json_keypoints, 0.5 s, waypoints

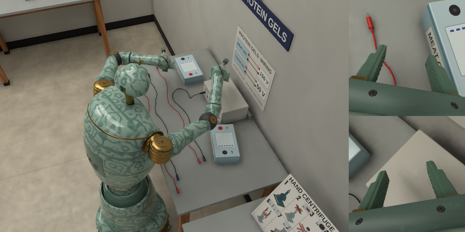R 756 9 170, 54 36 -76, 55 -83 0, 60. L 630 362 98, 49 44 -75, 67 -74 0, 62. Base. Camera -352 -916 1495, 41 50 -76, 77 -64 -1
{"right": {"points": [691.1, -34.0, 261.6, 733.6, 42.1, 170.1, 777.7, -24.2, 169.9]}, "left": {"points": [571.1, 308.8, 188.3, 657.2, 331.8, 98.2, 602.4, 392.6, 98.5]}, "base": [0.0, 0.0, 0.000]}

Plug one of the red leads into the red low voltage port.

{"right": {"points": [691.2, -34.2, 280.4, 733.6, 42.0, 188.9, 777.6, -24.3, 188.7]}, "left": {"points": [589.6, 374.7, 163.6, 660.4, 429.9, 74.0, 586.2, 464.7, 74.3]}, "base": [0.1, 0.1, 0.001]}
